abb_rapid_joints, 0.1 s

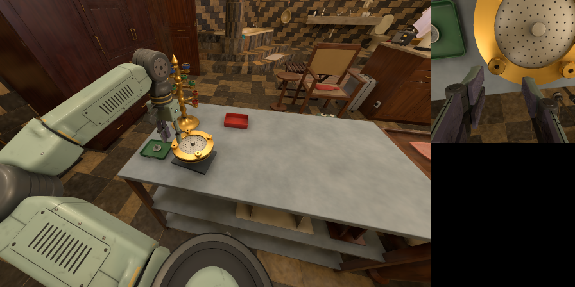R joints -72 103 69 106 71 106 164, 652 135 168, 0 0 -100, -38 -93 0, 44. Torso joints 591. Base. Head -3 44. Camera 238 -5 525, 72 -4 -69, -5 -100 0
MoveAbsJ [-72.3,103.0,68.9,105.5,71.0,106.2,163.9], vmax, fine, tool0;
g_MoveTo 43.7;
Set_torso [591.3];
Set_base [0.0,0.0,0.0];
Set_head [-3.1,43.9];

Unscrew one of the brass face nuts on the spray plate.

MoveAbsJ [-72.2,102.3,69.7,105.5,71.9,105.7,164.8], vmax, fine, tool0;
Set_head [-3.2,43.9];
